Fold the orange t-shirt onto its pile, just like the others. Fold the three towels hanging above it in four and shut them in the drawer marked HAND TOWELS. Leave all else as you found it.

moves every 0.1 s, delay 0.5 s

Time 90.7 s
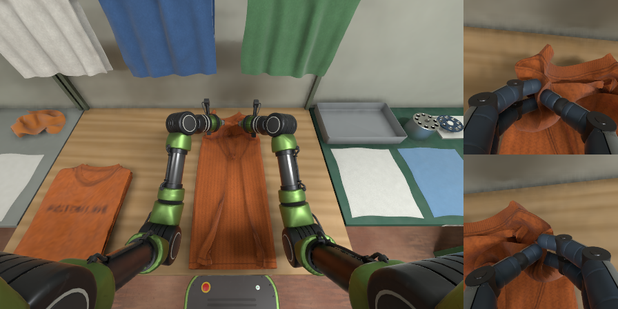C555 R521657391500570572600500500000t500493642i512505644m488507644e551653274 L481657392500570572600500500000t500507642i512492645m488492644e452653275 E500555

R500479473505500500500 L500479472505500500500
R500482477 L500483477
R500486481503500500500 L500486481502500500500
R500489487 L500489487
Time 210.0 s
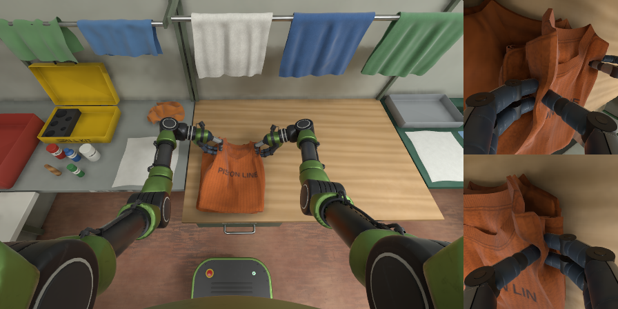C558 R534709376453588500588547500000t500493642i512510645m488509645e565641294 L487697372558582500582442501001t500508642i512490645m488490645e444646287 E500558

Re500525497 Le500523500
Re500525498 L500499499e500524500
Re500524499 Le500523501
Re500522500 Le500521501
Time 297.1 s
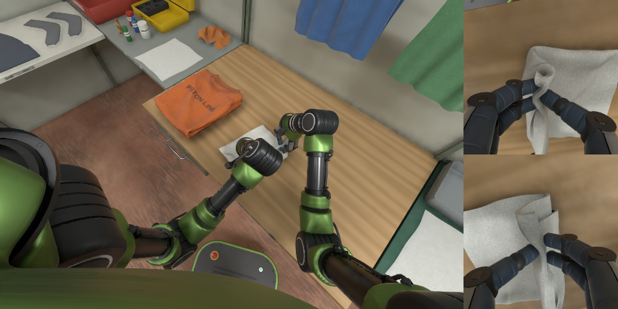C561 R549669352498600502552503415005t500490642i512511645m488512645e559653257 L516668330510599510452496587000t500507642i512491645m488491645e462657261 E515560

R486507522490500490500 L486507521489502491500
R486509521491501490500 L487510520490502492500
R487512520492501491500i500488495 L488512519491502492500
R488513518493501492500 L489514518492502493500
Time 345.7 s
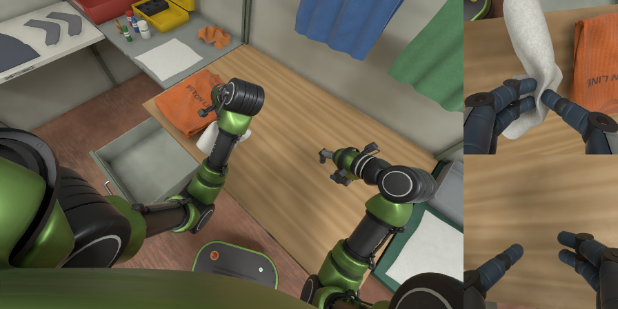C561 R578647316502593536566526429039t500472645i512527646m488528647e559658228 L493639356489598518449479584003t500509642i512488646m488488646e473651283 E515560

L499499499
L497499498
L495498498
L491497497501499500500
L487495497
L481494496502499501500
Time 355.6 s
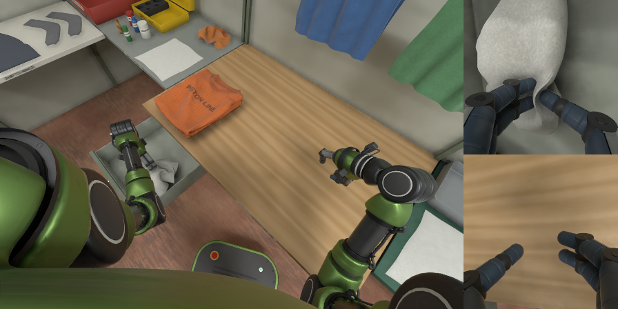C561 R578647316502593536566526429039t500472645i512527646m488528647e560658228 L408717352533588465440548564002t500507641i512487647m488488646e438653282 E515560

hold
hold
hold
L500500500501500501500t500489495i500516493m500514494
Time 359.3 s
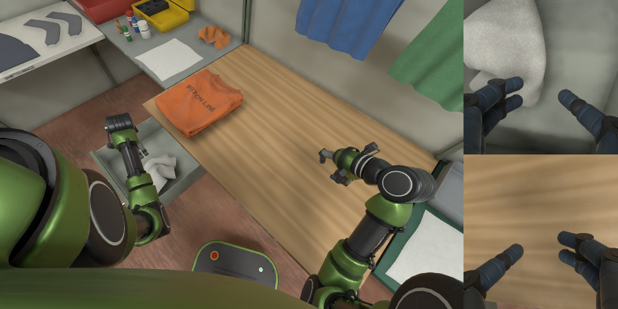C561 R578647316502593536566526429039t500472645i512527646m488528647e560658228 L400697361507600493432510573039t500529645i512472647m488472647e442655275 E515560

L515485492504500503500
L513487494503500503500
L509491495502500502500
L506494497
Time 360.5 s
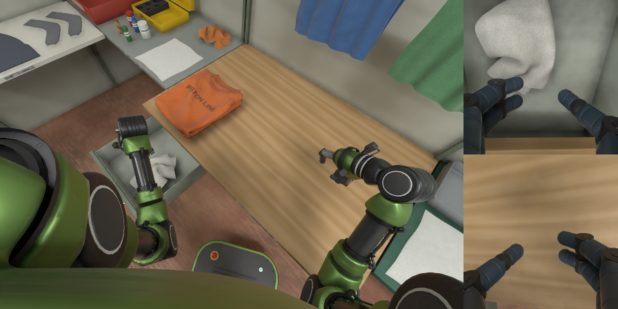C561 R578647316502593536566526429039t500472645i512527646m488528647e560658228 L411684356495600505432493573039t500529645i512472647m488472647e449658263 E515560

L498503489500487492500i500501500m500501500
L498505487501484491500
L498506485500481490500t500496499i500503499m500503499
L498506485500480490500t500499500i500501500m500500501
L498506485500480490500t500497500i500502500m500502500
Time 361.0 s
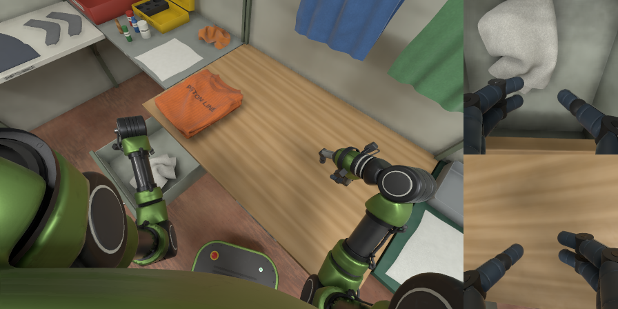C561 R578647316502593536566526429039t500472645i512527646m488528647e560658228 L411684355498600505429495570038t500528645i512473647m488473647e449658262 E515560

L498507486500480490500t500501500i500499500m500499500
L498508486499479490500t500497499i500502499m500503499
L498508487499479491500t500499500i500500501m500501500
L498509487499479491500t500496500i500502500m500503500
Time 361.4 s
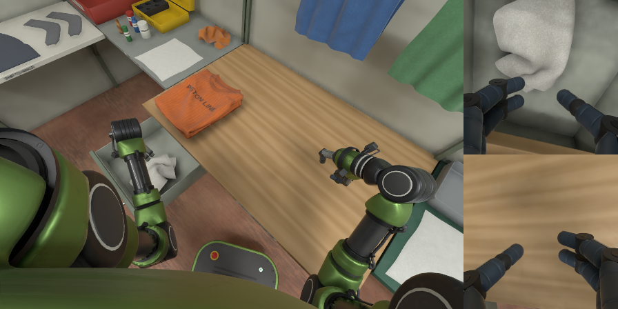C561 R578647316502593536566526429039t500472645i512527646m488528647e560658228 L411686351508599506416504554035t500526645i512474646m488474646e449658261 E515560

L498509487499479492500t500500501i500501501m500501501
L498509488498479492500t500498500i500502500m500502500
L498509489498479492500t500501500i500501500m500501500
L498510489497479492500t500501500
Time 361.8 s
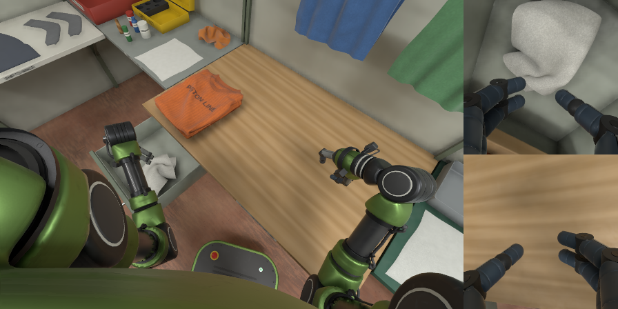C561 R578647316502593536566526429039t500472645i512527646m488528647e560658228 L410689346519598509406515531032t500525645i512475646m488475646e449658260 E515560

L498511489497479493500t500501500i500501500
L498512489496479493500
L498512490496479494500
L499513491496479494500t500496499i500503499m500503499
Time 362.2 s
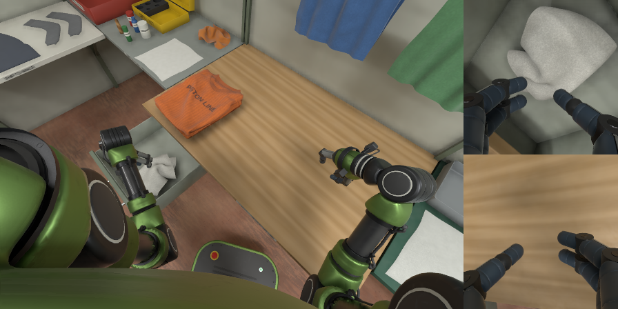C561 R578647316502593536566526429039t500472645i512527646m488528647e560658228 L410692342526596514403525505029t500523645i512476647m488477647e449658259 E515560

L499512491496480495500t500501500i500501500m500501500
L499511492495483495500t500497499i500503499m500502499
L499509494496486496500t500501500i500499500m500499500
L499507496497490498500t500497500i500502500m500502500
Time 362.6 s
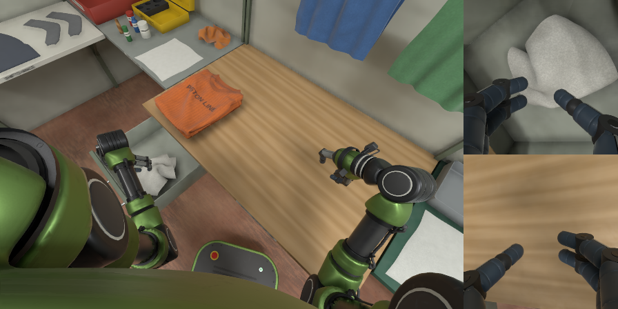C561 R578647316502593536566526429039t500472645i512527646m488528647e560658228 L409697339530594518408534479029t500524645i512477647m488477647e449658259 E515560

L500504497498493499500t500495499i500504499m500504499
Lt500492498i500506499m500506499
Lt500502501i500499501m500499501
hold
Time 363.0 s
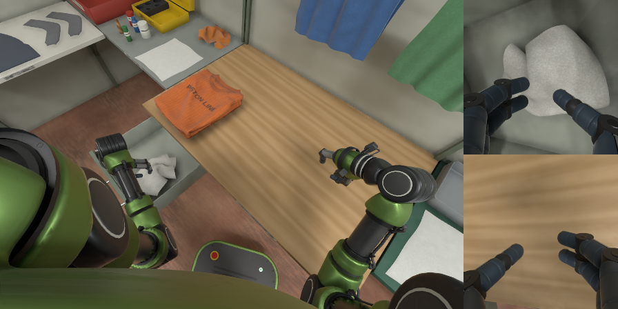C561 R578647316502593536566526429039t500472645i512527646m488528647e560658228 L409701336532593520418538457026t500522645i512479646m488479646e449658259 E515560

L500500499i500496501
hold
Lm500499500
L500500498
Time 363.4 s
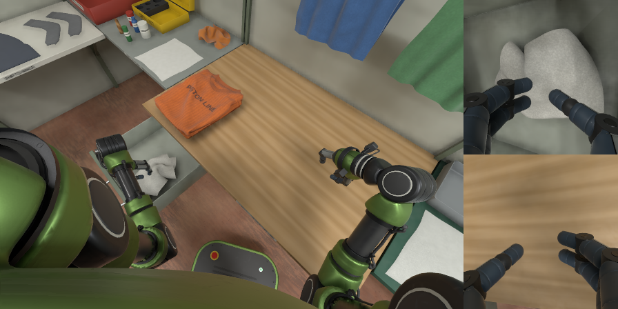C561 R578647316502593536566526429039t500472645i512527646m488528647e560658228 L409702335532593521423538449017t500517644i512483645m488483645e448658260 E515560

L500502498499500501500
L499505498498499503500
L498508497497499504500
L497510497497499505500
L497513496496499506500
L497515496496499507500
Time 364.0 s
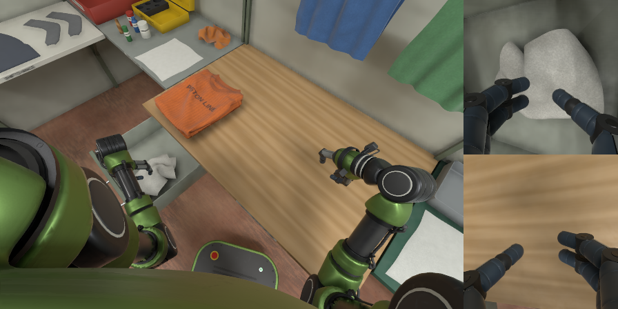C561 R578647316502593536566526429039t500472645i512527646m488528647e560658228 L409703335532593520423538449026t500522645i512479647m488479647e448658260 E515560

L497515496496498507500
L498515497496498507500
L498516498496498506500
L499517499496498506500
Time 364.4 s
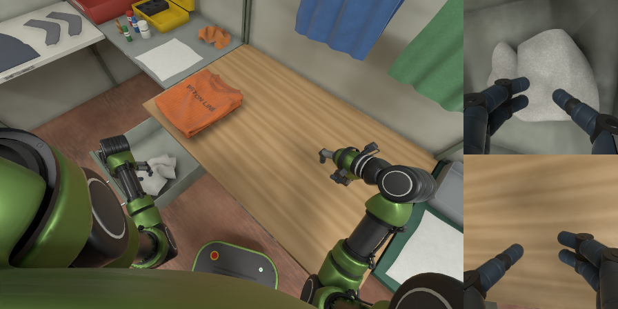C561 R578647316502593536566526429039t500472645i512527646m488528647e560658228 L408705334528594518422533447026t500522646i512479647m488479647e449658259 E515560

L500517499496498506500
L501517499496498506500
L501517499496498506500
L500515500497498505500
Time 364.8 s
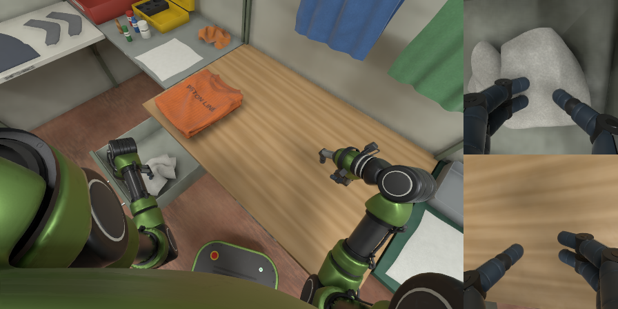C561 R578647316502593536566526429039t500472645i512527646m488528647e560658228 L407711333519597513420523444026t500522646i512479647m488479647e449658259 E515560

L500513500497498504500
L500511499
L501509499499499502500
Lt500502501
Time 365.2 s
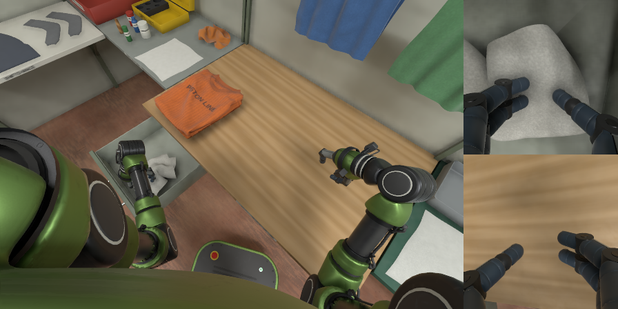C561 R578647316502593536566526429039t500472645i512527646m488528647e560658228 L406717333513599509420516442026t500522646i512479647m488479647e449658260 E515560

Li500498501
Lt500503501
Lm500499501
hold
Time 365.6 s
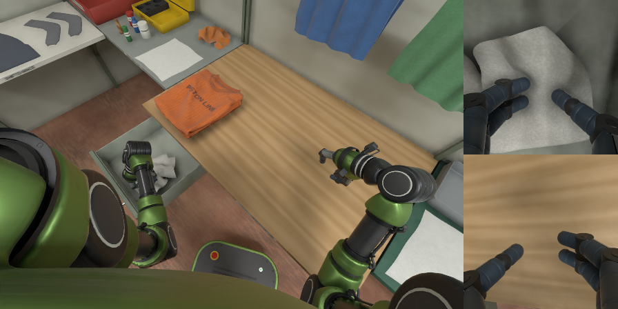C560 R578647316502593536566526429039t500472645i512527646m488528647e559658228 L406721333506600505421508439024t500521645i512480646m488479646e448658262 E515560

Lt500503501i500497502
L499501499t500504501
L499498499
Li500496501m500498501
L500501499i500497501
L501502499t500503501
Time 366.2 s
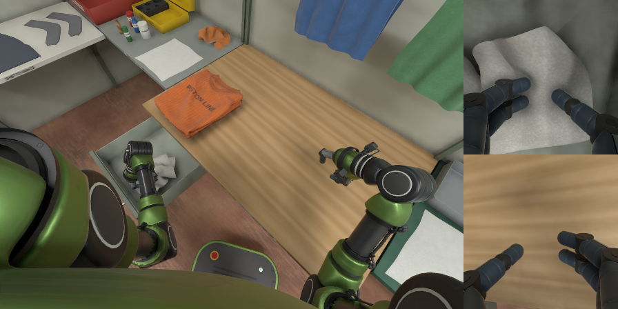C560 R578647316502593536566526429039t500472645i512527646m488528647e559658228 L406722334505600505421507439024t500521645i512480646m488479646e448658262 E515560

L502501500
L503501502499501500500
L504501505499502500500t500502501
L505501507500503499500
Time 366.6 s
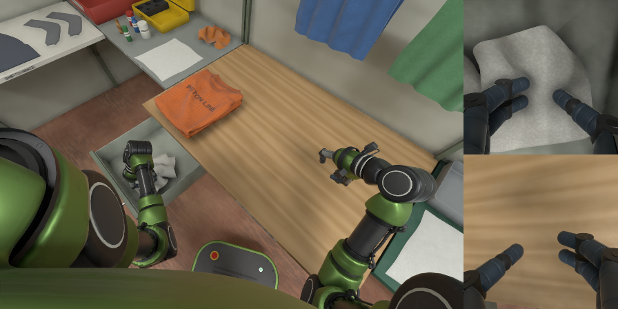C561 R578647316502593536566526429039t500472645i512527646m488528647e560658228 L406721333505600505421507439026t500522645i512479647m488479647e449658261 E515560

L506500509500503499500
L507500509500503499500
L508500509500503500500t500500501m500497501
L508501509500503500500i500498500
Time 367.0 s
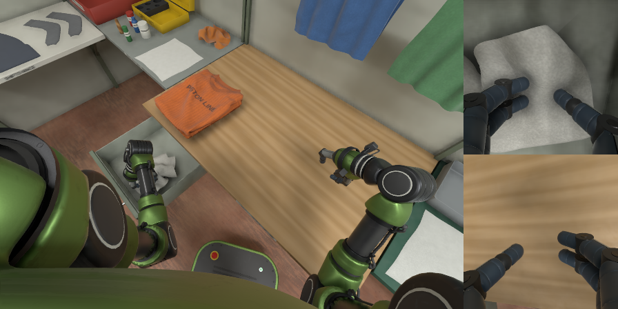C560 R578647316502593536566526429039t500472645i512527646m488528647e560658228 L406721334505600505421507439027t500523646i512479647m488479646e449658262 E515560

L508500509500504500500t500499500
L507500510i500499500
L507500510500504499500t500500499
L507500510501503499500m500497501
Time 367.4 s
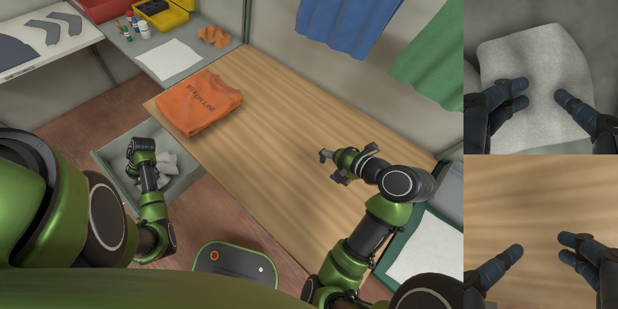C561 R578647316502593536566526429039t500472645i512527646m488528647e560658228 L408720337506600504419507442028t500524646i512478647m488480646e448658264 E515560

L508500509501504500500
L507500508500503500500
L506500507500503500500i500501500m500497501
L504500505
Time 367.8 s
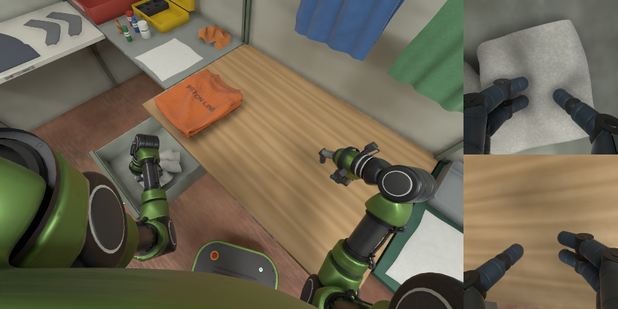C561 R578647316502593536566526429039t500472645i512527646m488528647e560658228 L411720340505600503417506445027t500523646i512478647m488479647e448658266 E515560

L503500503t500499500
hold
hold
hold
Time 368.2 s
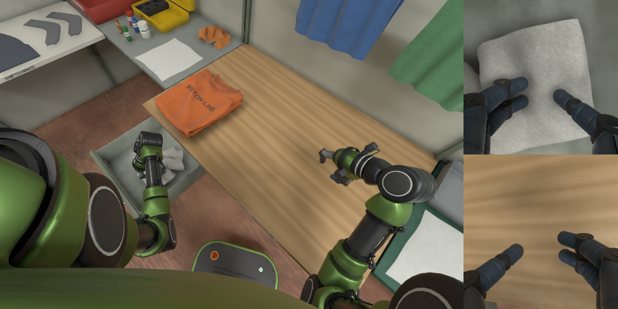C561 R578647316502593536566526429039t500472645i512527646m488528647e560658228 L414720344506600503414507449027t500523646i512478647m488479647e448657267 E515560

L500499500500500499500
L500496500501498499500t500501500m500496501
L499492499501495498500t500502500i500500499
L499488497502493497500t500503500i500498499m500495500
L497486496502491496500t500503500m500495500
L496485496502490496500t500503500i500497500m500495499
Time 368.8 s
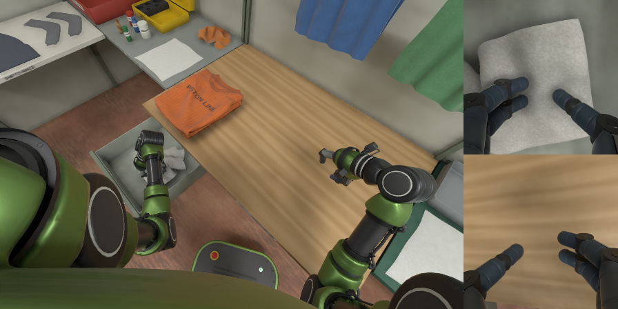C561 R578647316502593536566526429039t500472645i512527646m488528647e560658228 L415720345506600504414507450027t500522645i512478647m488479647e448657269 E515560

L495485495502490496500m500499500
L495485494502491497500t500502500i500497501
L493487491503491497500m500501500
L491488489503491497500t500502500i500497500m500499499
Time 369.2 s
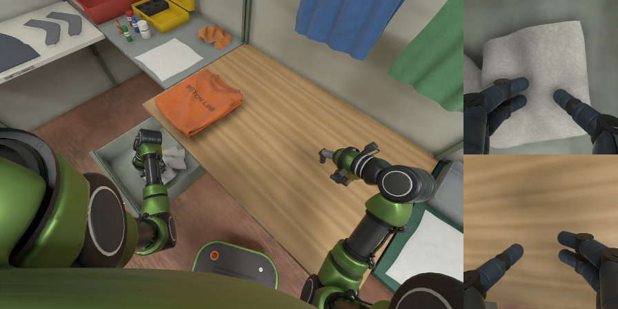C561 R578647316502593536566526429039t500472645i512527646m488528647e560658228 L414718345508600505417509446029t500524645i512478646m488476647e448657268 E515560

L489489487503492497500t500502500
L489491487502493497500t500503500i500497500m500498500
L491493489502495498500
L493496492501496499500
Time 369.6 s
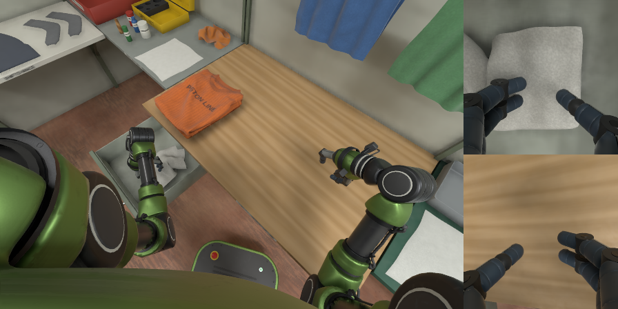C561 R578647316502593536566526429039t500472645i512527646m488528647e560658228 L413713343511599509424514436035t500527646i512475646m488473647e447657268 E515560

L496498495
hold
L500499499
hold
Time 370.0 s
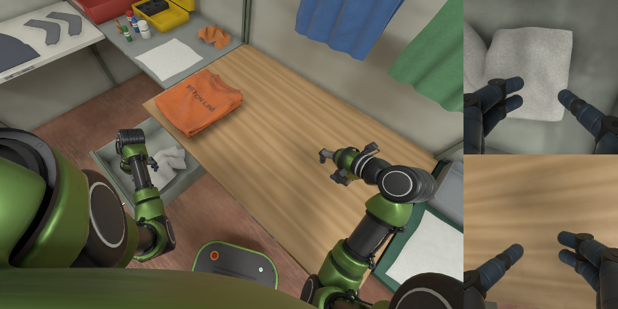C561 R578647316502593536566526429039t500472645i512527646m488528647e560658228 L409709340514598514432520430039t500529646i512472646m488472646e447658265 E515560

hold
L500501500t500501500i500499500m500498500
L499504500t500502500i500498500m500497500
L499509502
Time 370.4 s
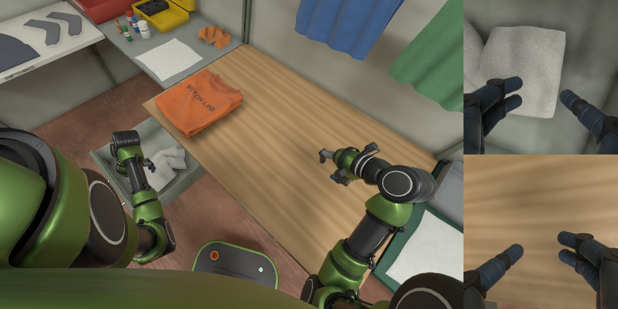C561 R578647316502593536566526429039t500472645i512527646m488528647e560658228 L408708338514598515434521428042t500530646i512471647m488471647e447658264 E515560

L498513503t500502500i500497500m500498500
L498515504500501501500t500502500
L497516504t500502500i500497500m500498500
L498516503t500502500
L498516503t500502500i500498500m500498500
L498512502m500498500
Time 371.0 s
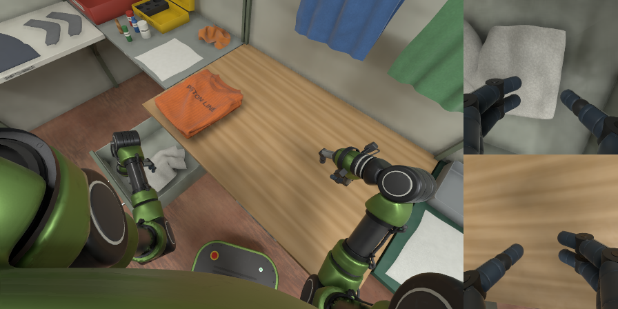C561 R578647316502593536566526429039t500472645i512527646m488528647e560658228 L407709338514598515434521428045t500532646i512470647m488469647e447658264 E515560

L499508502500500501500
Lt500501500
L500501500
hold
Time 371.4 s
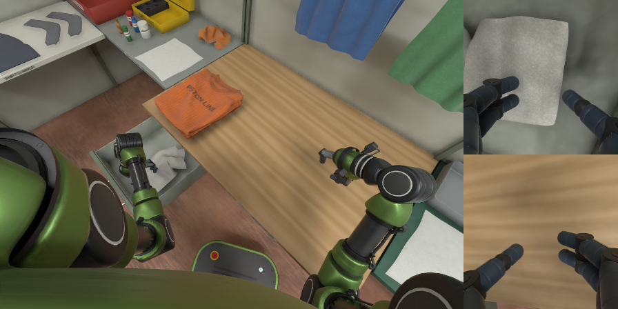C561 R578647316502593536566526429039t500472645i512527646m488528647e560658228 L407715340514598515433520428049t500534646i512467647m488467647e446657266 E515560

hold
L500501499
L499503499
L499505499499500500500
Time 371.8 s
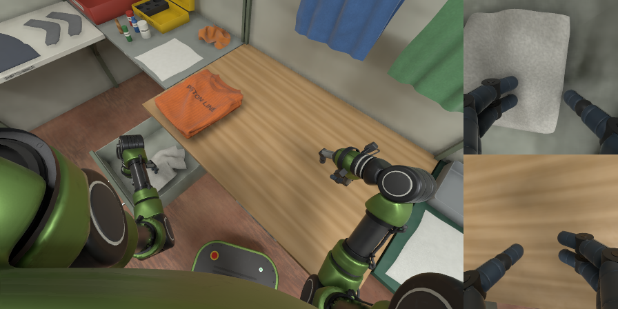C561 R578647316502593536566526429039t500472645i512527646m488528647e560658228 L406719341513598514433519428052t500535646i512466647m488466647e446657267 E515560

L500505499
L500505499
L500506499
L500505499
L500505499
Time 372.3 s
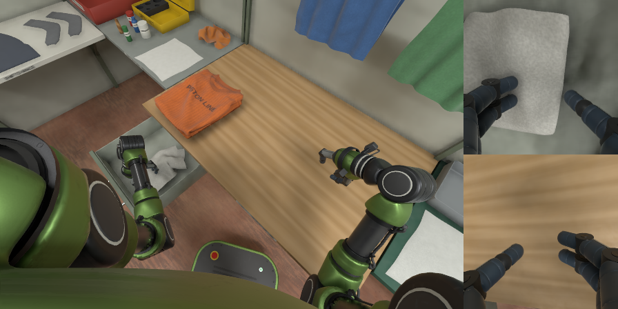C561 R578647316502593536566526429039t500472645i512527646m488528647e560658228 L406720341513598514433519428052t500535645i512466647m488466647e446657267 E515560

L500505499
L500499499
hold
hold
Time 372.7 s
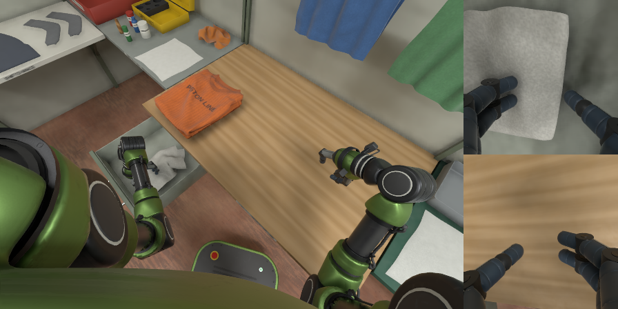C561 R578647316502593536566526429039t500472645i512527646m488528647e560658228 L406722341513598514433519428053t500535645i512465647m488465647e446657267 E515560

hold
hold
hold
L500500499500500500500m500501500
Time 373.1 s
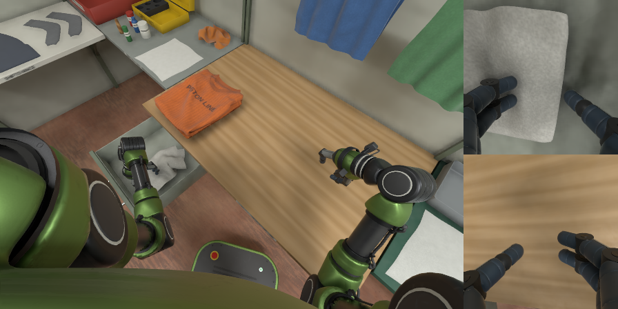C561 R578647316502593536566526429039t500472645i512527646m488528647e560658228 L406722341513598514433519428053t500535645i512465646m488465647e446657267 E515560

L500501499501500499500
L500502499502500499500
L500502499503500498500
L501501499503500498500i500501500
hold
L501501500501501499500t500499500
L501502501t500494499i500504499m500504499
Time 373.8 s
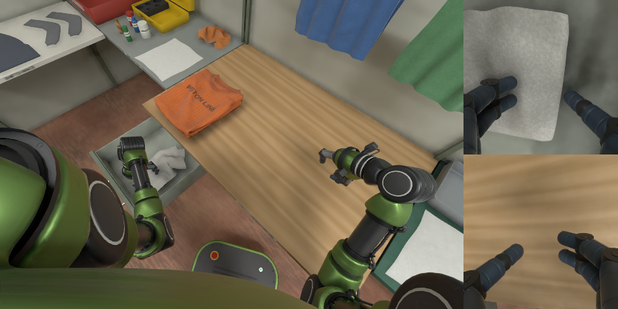C561 R578647316502593536566526429039t500472645i512527646m488528647e560658228 L406722341514598514433520428053t500535645i512465646m488465647e446657267 E515560

L502502501t500495500i500505500m500505500
L502501501501500500500t500493499i500506500m500506500
L502501501501500499500t500485496i500513498m500513498
L502501501501500499500t500476491i500520495m500520494
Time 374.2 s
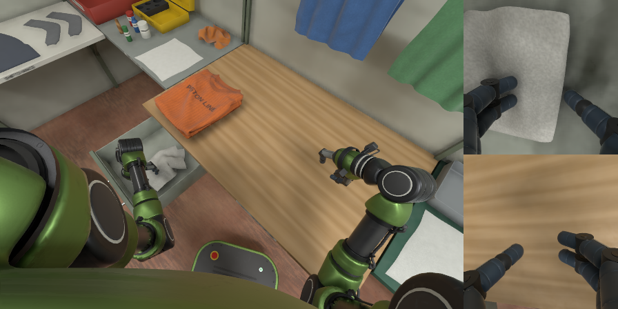C561 R578647316502593536566526429039t500472645i512527646m488528647e560658228 L406722341516597517434524429053t500535645i512466646m488466647e446657266 E515560

L502502501501500499500t500477492i500520495m500520495
L502501501501500499500t500486496
L502502501502500498500t500494500i500509499m500509499
L502502501502500498500t500498501i500506500m500506499
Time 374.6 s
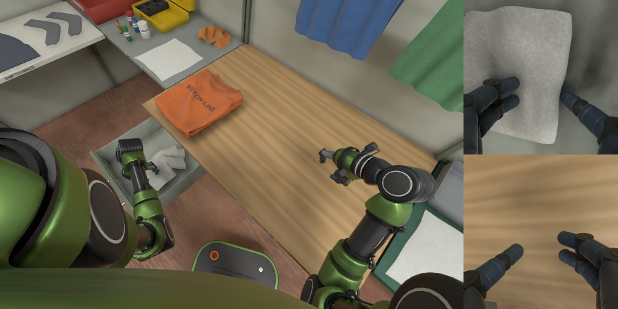C561 R578647316502593536566526429039t500472645i512527646m488528647e560658228 L406722341517597518433524429045t500531645i512468646m488468646e446657266 E515560

L503502501503500497500t500498501m500506500
L503501501503500497500t500498501i500504501m500505500
L503502501503500497500t500494498i500507499m500508498
L502502501503500497500t500492497i500508498m500509497
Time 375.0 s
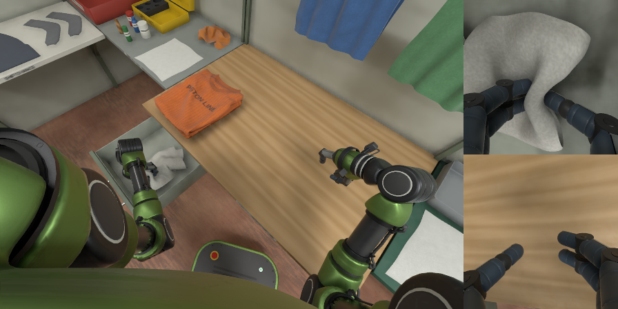C561 R578647316502593536566526429039t500472645i512527646m488528647e560658228 L407722342518596519434527430011t500511639i512483643m488483643e446657266 E515560

L502502501504500496500t500487494i500512496m500513495
L503502501505500496500t500487495i500512496m500513495
L503502500505500496500t500484493i500514495m500515494
L503501500505500495500i500515495m500516494
